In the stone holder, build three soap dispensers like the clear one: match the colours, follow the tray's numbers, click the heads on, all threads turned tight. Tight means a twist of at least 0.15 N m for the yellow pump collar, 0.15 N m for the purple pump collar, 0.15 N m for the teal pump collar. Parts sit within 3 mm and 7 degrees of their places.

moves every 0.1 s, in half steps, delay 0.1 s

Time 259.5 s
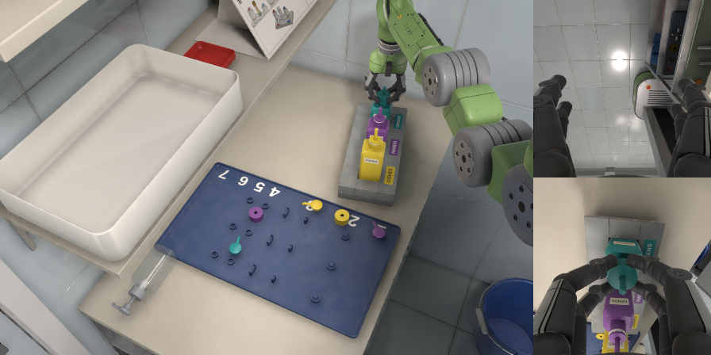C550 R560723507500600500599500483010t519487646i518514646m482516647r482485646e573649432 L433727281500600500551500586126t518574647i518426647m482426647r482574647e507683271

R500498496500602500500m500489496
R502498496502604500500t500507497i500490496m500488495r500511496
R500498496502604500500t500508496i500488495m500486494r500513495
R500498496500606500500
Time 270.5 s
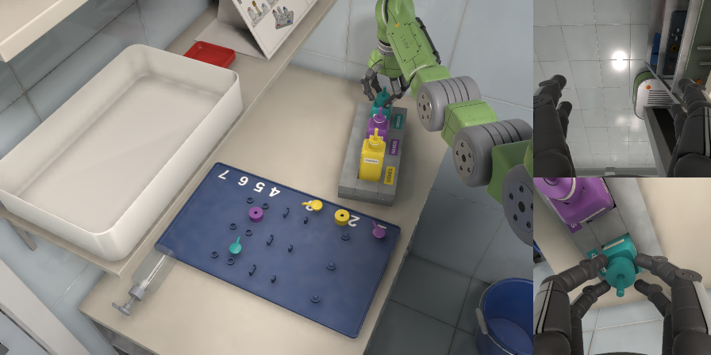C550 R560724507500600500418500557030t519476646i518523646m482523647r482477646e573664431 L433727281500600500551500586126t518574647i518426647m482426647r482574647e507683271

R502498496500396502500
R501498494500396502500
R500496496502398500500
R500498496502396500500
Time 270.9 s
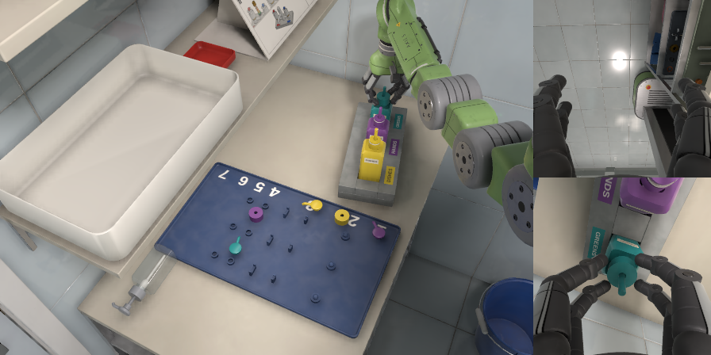C550 R560724507500600500401500485030t519476646i518523646m482523647r482477646e573663431 L433727281500600500551500586126t518574647i518426647m482426647r482574647e507683271

R500498496500396500500e498496500
R500496496500398500500
R500496496500396500500
R500498496500396500500
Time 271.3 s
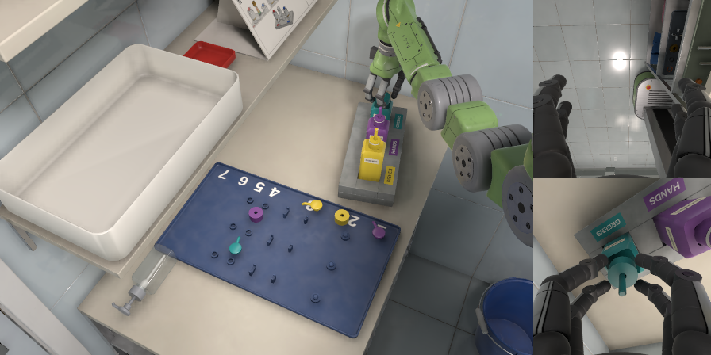C550 R560724507500600500439500421030t519476646i518523646m482523647r482477646e573663431 L433727281500600500551500586126t518574647i518426647m482426647r482574647e507683271

R502496496502396500500
R502496496502398500500
R502498496500398500500
R500498496500396500500
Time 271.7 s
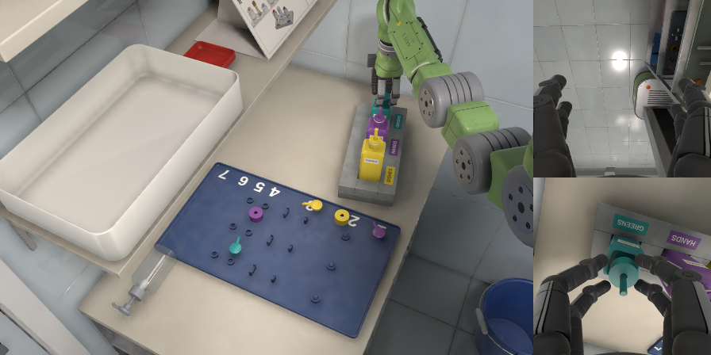C550 R560724507500600500511500401030t519476646i518523646m482523647r482477646e573661431 L433727281500600500551500586126t518574647i518426647m482426647r482574647e507683271

R500496496500396500500
R500498496502398500500
R500498496502398500500e498492498
R500498496500396500500e498502502 Le498496500
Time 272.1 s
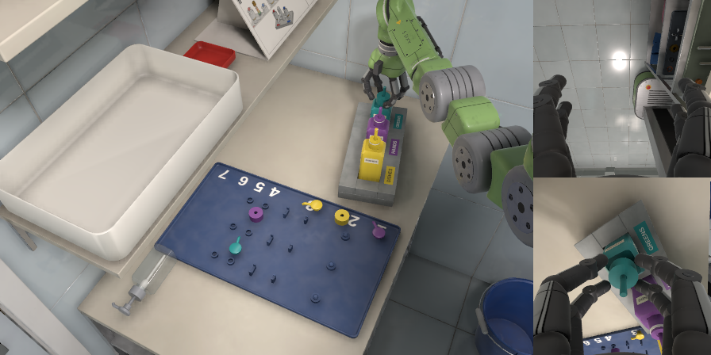C550 R560724507500600500577500436030t519476646i518523646m482523647r482477646e573658431 L433727281500600500551500586126t518574647i518426647m482426647r482574647e507683271

R500496496500396500500
R502498496500404500500
R502496496500440500500
R500496496500478500500
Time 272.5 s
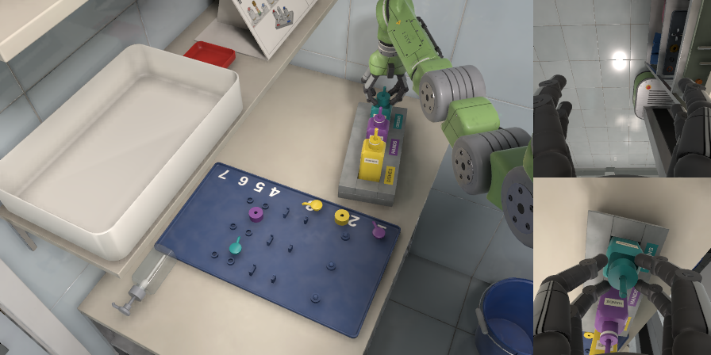C550 R560724507500600500599500511030t519476646i518523646m482523647r482477646e573656431 L433727281500600500550500586126t518574647i518426647m482426647r482574647e507683271

hold
Rt499503500i500498500m500497500r500502500
Rt499505500i500496500m500495500r500504500
Ri500496500m500495500r500504500
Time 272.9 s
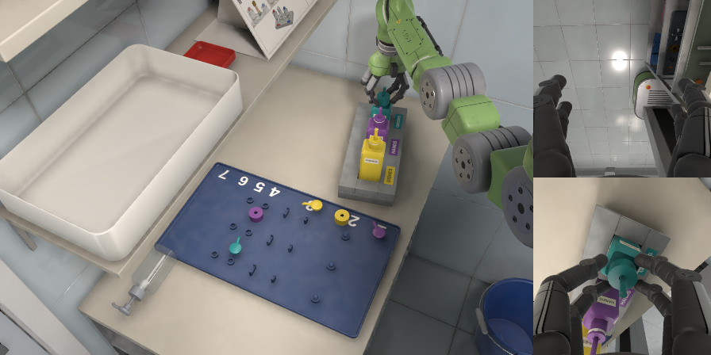C550 R560724507500600500599500515029t519477646i518523646m482523647r482477646e573656431 L433727281500600500550500586126t518574647i518426647m482426647r482574647e507683271

Rt500505500i500496500m500495500r500504500
Rt500505500i500496500m500495500r500504500
Rt500505500i500496500m500497500r500504500
Rt500505500i500496500m500500499r500499500
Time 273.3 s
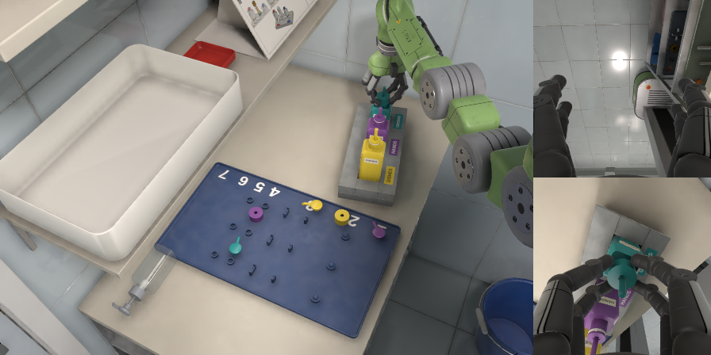C550 R560724507500600500599500515017t518484647i518517646m482518647r482481647e573656431 L433727281500600500551500586126t518574647i518426647m482426647r482574647e507683271

Rt501500500i500496500r500499500
Rt500499500i500495500m500499499
Rt500503499i500498499m500496499r500503499
Rt500507497i500494497m500491497r500509497
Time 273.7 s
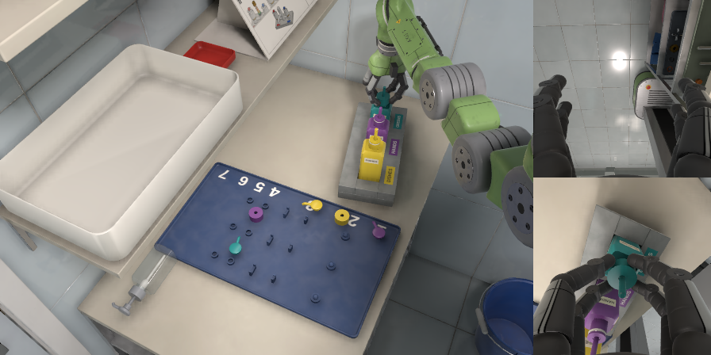C550 R560724507500600500599500515013t519485647i518514647m482518647r482481647e573656431 L433727281500600500551500586126t518574647i518426647m482426647r482574647e507683271

Rt500510496i500490495m500487495r500514495
Rt500508497m500488496r500512496
Rt500505498i500493497m500491497r500509497
Ri500494498
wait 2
R502496496500544500500
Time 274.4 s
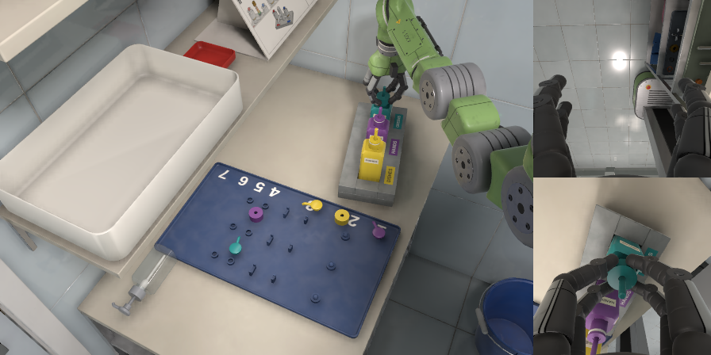C550 R560724507500600500599500515007t519489645i518512645m482517646r482483646e573656431 L433727281500600500550500586126t518574647i518426647m482426647r482574647e507683271

R502498496500588500500
R500498496502606500500
R500498496502608500500t499506498i500491497m500489497r500510497
R500498496500608500500t499507498i500490496m500487496r500512496
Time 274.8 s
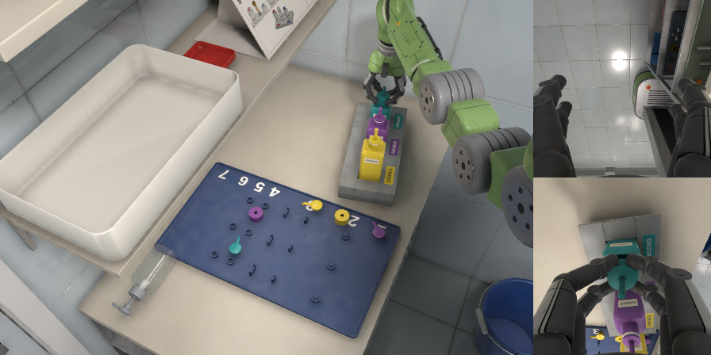C550 R560724507500600500589500455007t519489645i518512645m482517646r482483646e573659431 L433727281500600500551500586126t518574647i518426647m482426647r482574647e507683271

R500498496500606500500
R500498496500606500500t500507497i500490496m500487495
R500498496500608500500
R500498496500608500500
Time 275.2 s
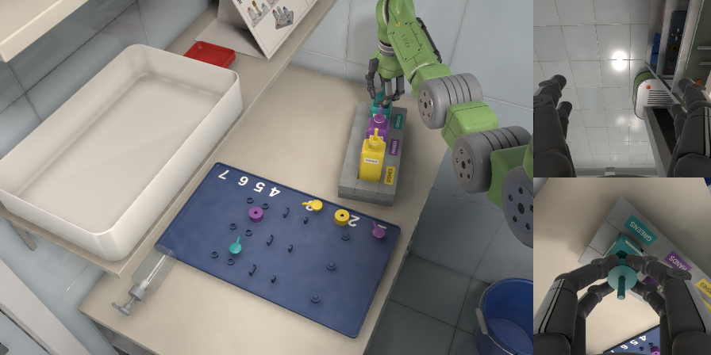C550 R560724507500600500531500405006t519489646i518512645m482516646r482484646e573662431 L433727281500600500551500586126t518574647i518426647m482426647r482574647e507683271

R500498496500608500500
R500498496500608500500
R502498496500608500500
R502498496500608500500
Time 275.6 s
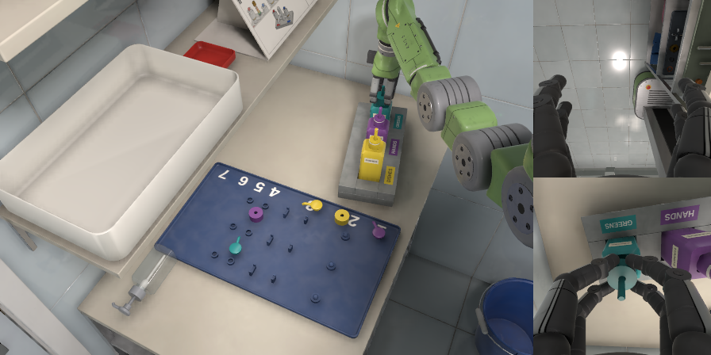C550 R560725507500600500454500411006t519490645i518512645m482516646r482484646e573664431 L433727281500600500551500586126t518574647i518426647m482426647r482574647e507683271

R500498496500608500500
R500498496500606500500
R500498496500606500500
R500498496500608500500
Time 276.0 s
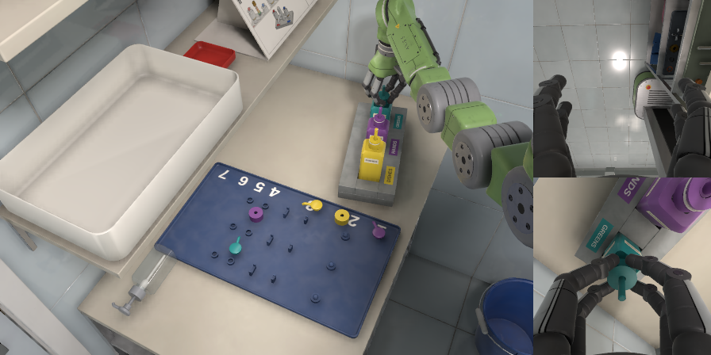C550 R560725507500600500404500471006t519490645i518512645m482516646r482484646e573665431 L433727281500600500551500586126t518574647i518426647m482426647r482574647e507683271

R500498496500608500500
R500498496502608500500
R502498498502608500500
R502498496500608500500
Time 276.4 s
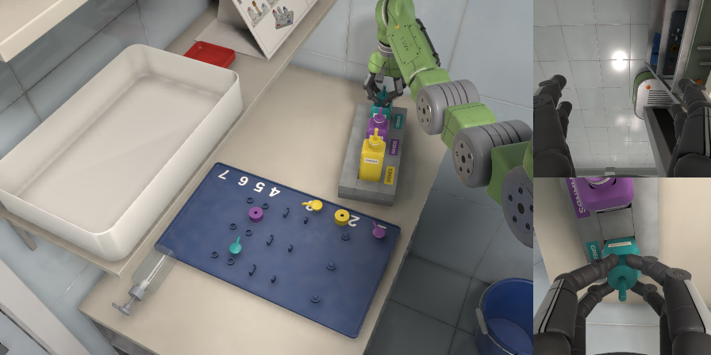C550 R560725507500600500412500548006t519490645i518511645m482516646r482484646e573666431 L433727281500600500550500586126t518574647i518426647m482426647r482574647e507683271

R502498496500600500500t499504498i500495498m500491497r500508497
R500498496500564500500t499505498i500494497m500490496r500509497
Rt499506498i500494498m500488496r500510497
R502496498t500507497i500494497m500486495r500511496
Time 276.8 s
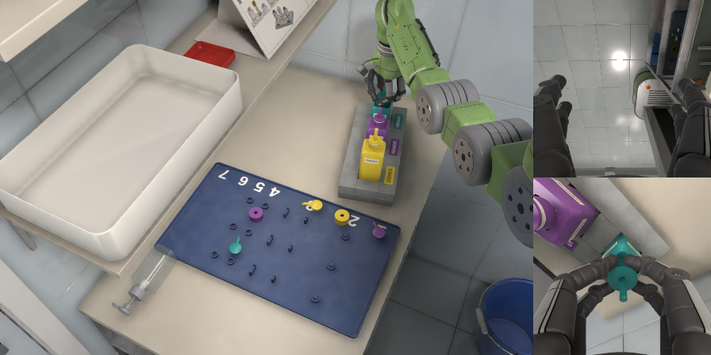C550 R560725507500600499452501588004t519489646i518509645m482517646r482485646e573666431 L433727281500600500550500586126t518574647i518426647m482426647r482574647e507683271

R502496498r500510496
R502496498502506500500
R502496498502526500500
R502496496500542500500i500493497r500511496
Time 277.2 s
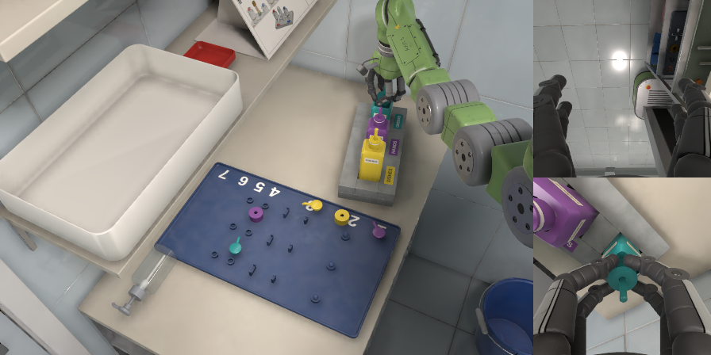C550 R560725507500600500455500589003t519490645i518509644m482517646r482485646e573666431 L433727281500600500550500586126t518574647i518426647m482426647r482574647e507683271

R502496496500532500500
hold
hold
hold
Rt499499500i500501500m500491497r500506498
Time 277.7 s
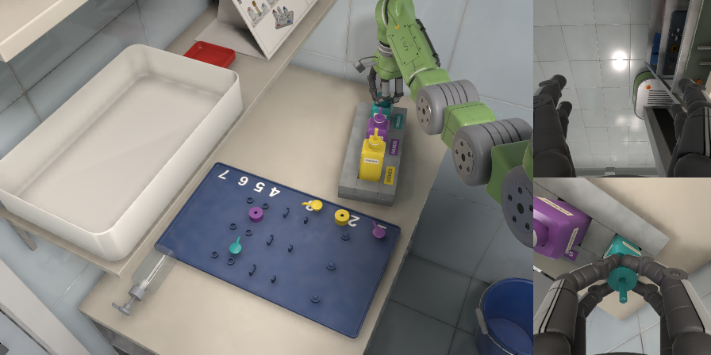C550 R560725507500600500470500595000t519492644i518507644m482517646r482484646e573666431 L433727281500600500550500586126t518574647i518426647m482426647r482574647e507683271

Rt499490502i500510502m500501500r500498500
Rt499484502i500517503m500507500r500492501
Rt500484502i500519503m500508500r500491501
Rt500491501i500519502m500507500r500491501
Rt500497500i500507500m500503500r500496500
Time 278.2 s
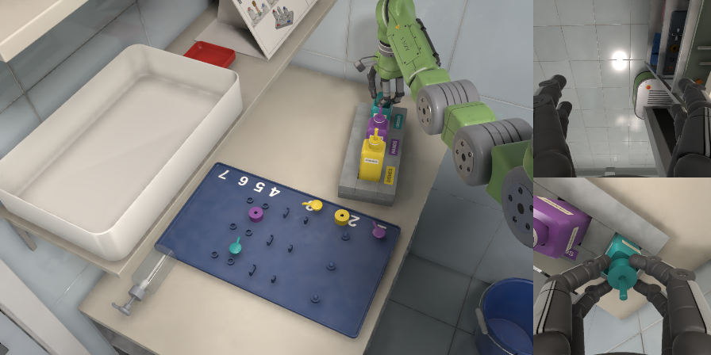C550 R560725507500600500471500596026t518477647i518519646m482523646r482478647e573666431 L433727281500600500551500586126t518574647i518426647m482426647r482574647e507683271

Ri500501500r500499500
Rm500499500
hold
hold
R500484496
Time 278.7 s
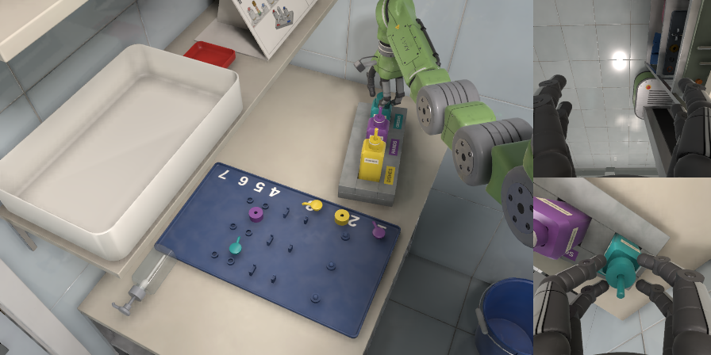C550 R560725507500600500471500596035t518475647i518526647m482525646r482475647e573666431 L433727281500600500551500586126t518574647i518426647m482426647r482574647e507683271

R500468496
R500446496
R499436494t500497500i500503500m500503500r500497500
R491442489500496500500t500496500i500504500m500505500r500496500
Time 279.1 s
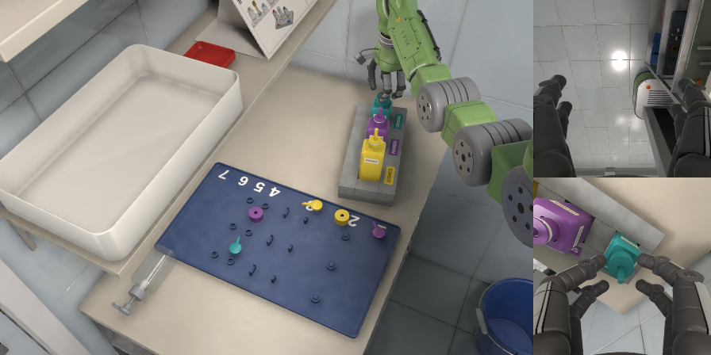C550 R560717507500600500471500596035t518474647i518525647m482525646r482475647e573665431 L433727281500600500551500586126t518574647i518426647m482426647r482574647e507683271

R478460482500488498500m500504500
R457480470501478494500
R438498458501470492500
R425514445503466492500
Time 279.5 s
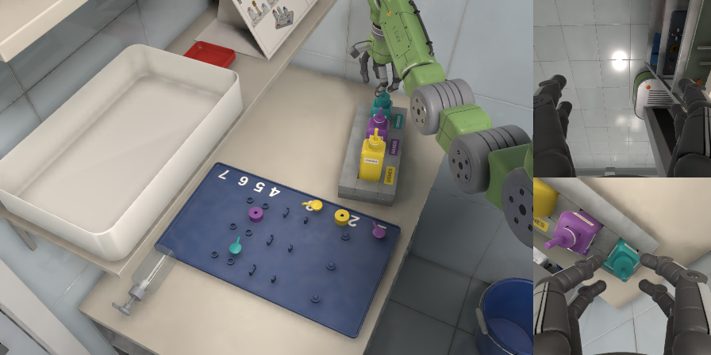C550 R553710503503600501460500592042t518471647i518529647m482529647r482471647e570665430 L433727281500600500550500586126t518574647i518426647m482426647r482574647e507683271

R417524438503464492500
R418534430505466492500
R425540425505468492500
R431544421507468493500
